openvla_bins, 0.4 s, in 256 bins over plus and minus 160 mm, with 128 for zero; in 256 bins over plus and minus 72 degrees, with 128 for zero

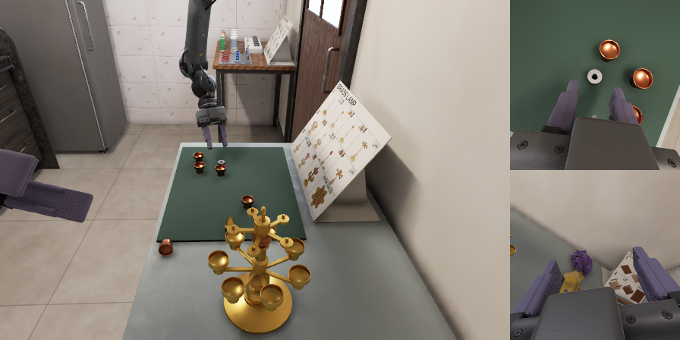R -172 19 266, 97 23 3, 10 -32 -94, 94. L -128 -88 1080, 23 97 -7, -92 19 -34, 42. Base. Camera 597, 3 -84 -55

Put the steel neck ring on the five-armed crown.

128 128 128 128 128 128 255 136 157 125 128 128 128 115 128 128 128
